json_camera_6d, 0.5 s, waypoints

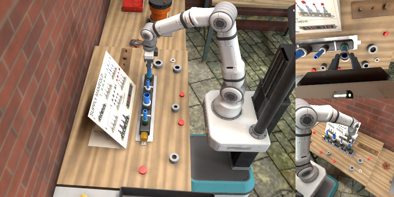R 9 -183 1562, 0 62 78, 6 -78 62, 35. Base. Camera 1276, 1 -63 -78
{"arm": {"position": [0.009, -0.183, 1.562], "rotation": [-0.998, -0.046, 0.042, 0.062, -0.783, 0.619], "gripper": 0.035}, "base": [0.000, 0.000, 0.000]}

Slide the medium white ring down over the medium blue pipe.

{"arm": {"position": [0.008, -0.153, 1.600], "rotation": [-0.998, -0.047, 0.041, 0.062, -0.783, 0.619], "gripper": 0.029}, "base": [0.000, 0.000, 0.000]}
